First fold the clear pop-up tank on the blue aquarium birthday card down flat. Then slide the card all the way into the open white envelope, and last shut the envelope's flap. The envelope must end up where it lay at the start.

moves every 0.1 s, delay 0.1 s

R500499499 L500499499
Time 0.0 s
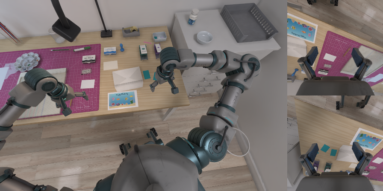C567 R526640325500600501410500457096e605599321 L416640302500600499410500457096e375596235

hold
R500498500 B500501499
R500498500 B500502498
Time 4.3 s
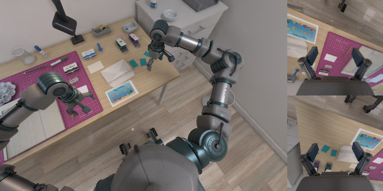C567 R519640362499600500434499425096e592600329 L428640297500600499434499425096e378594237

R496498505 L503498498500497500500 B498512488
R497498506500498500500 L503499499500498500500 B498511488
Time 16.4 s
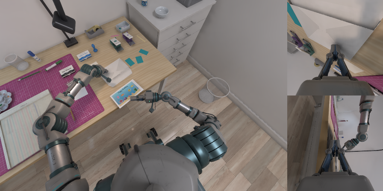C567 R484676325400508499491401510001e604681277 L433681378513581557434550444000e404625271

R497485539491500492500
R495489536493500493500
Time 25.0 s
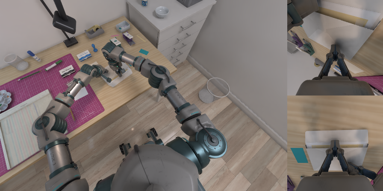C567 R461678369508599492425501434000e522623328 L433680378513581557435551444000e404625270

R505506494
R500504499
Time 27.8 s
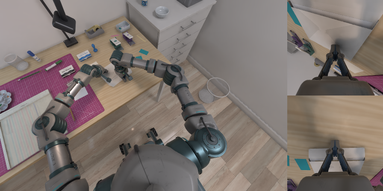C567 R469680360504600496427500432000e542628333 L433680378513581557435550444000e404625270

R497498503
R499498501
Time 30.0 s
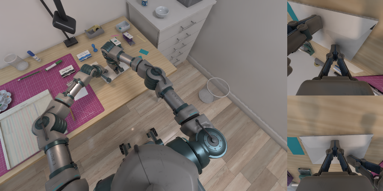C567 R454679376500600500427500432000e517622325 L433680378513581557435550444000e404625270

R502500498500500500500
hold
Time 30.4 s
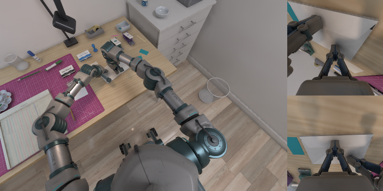C567 R454679377500600500427500432000e515622324 L433680378513581557435550444000e404625270

R502484498 L499484495
R515470500 L495470484
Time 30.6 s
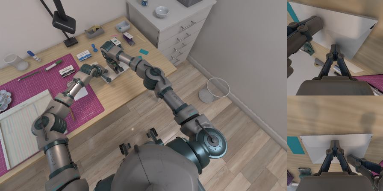C567 R454677376501600500427500432000e515621324 L433679377513581557435550443000e404624270

R531462501500500500540 L492461471500501500540e475480482
R540465502500500501540 L492464464500501500540e472480476
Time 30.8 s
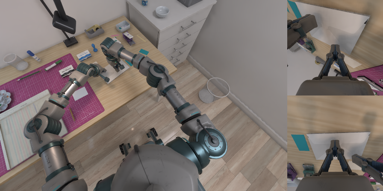C567 R458670377501600501427501432000e520619326 L432672373513581557435550444000e401621267

R542472502499500501540 L493472462499500500540
R544478501499500500540 L493478461499500500540
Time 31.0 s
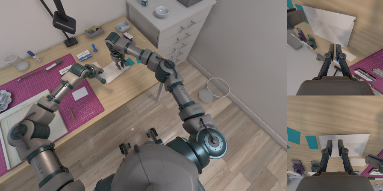C567 R466664378500600501427501432027e531617332 L429665365513581557434550444014e393616262

R544481500499500499540e538501509 L494480460499500500540
R545481501499500499534 L494481459499500500540
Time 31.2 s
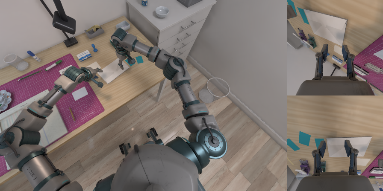C567 R475659378500600501427501432062e541616334 L428661357513581557434550444053e387614255

R542483501 L494483462499501500529
R526488500 L497488476
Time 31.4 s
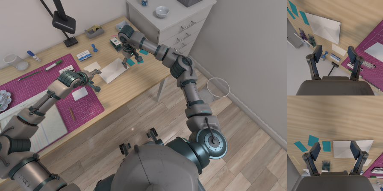C567 R485655378500600501427501432091e550616336 L426657348513581557434550444084e382612249

R510495499
hold
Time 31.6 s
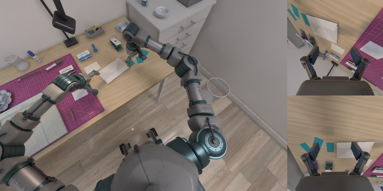C567 R489653378500600501427501432091e556616336 L425655345513581557434550444091e379611244

hold
hold
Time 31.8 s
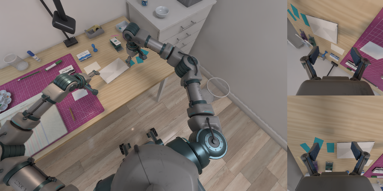C567 R489653378500600500427500432091e556615336 L426655344513582556434550444091e379611244

L500498498
hold
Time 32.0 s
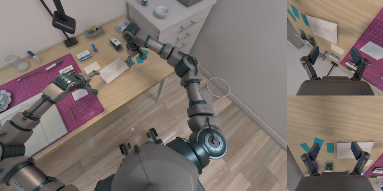C567 R489653378500600500427500432091e556615336 L426655345513582556434550444091e379611244

hold
hold
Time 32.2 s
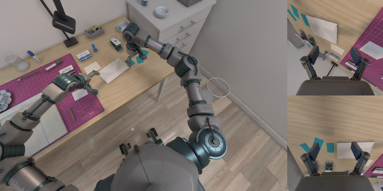C567 R489653378500600500427500432091e556615336 L425655344513582556434550444091e379611244

hold
hold
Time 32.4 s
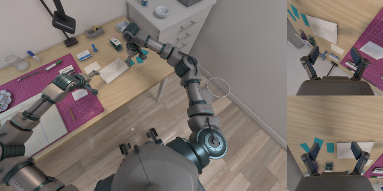C567 R489653378500600500427500432091e556615336 L425655344513582556434550444091e379611244

hold
hold
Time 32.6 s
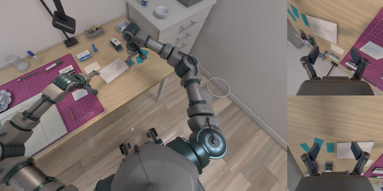C567 R489653378500600500427500432091e556615336 L425655344513582556434550444091e379611244

hold
hold
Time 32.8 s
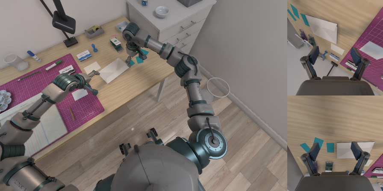C567 R489653378500600500427500432091e556615336 L425655344513582556434550444091e379611244

done
